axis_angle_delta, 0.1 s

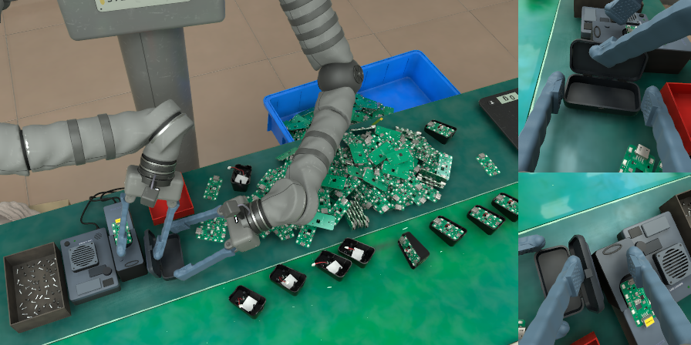R 475 -93 72, 46 -36 -81, -15 -93 32, 52. L 477 -21 35, -1 -91 -42, -100 1 0, 91. Camera 940 1 940, -55 16 -82, 24 97 3

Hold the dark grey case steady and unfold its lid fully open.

right position: 0.1 -0.4 0.0; rotation: 0.98 0.07 -0.16 0.4
left position: 0.0 0.3 -1.1; rotation: 0.98 0.02 0.22 1.2; gripper: 8.9
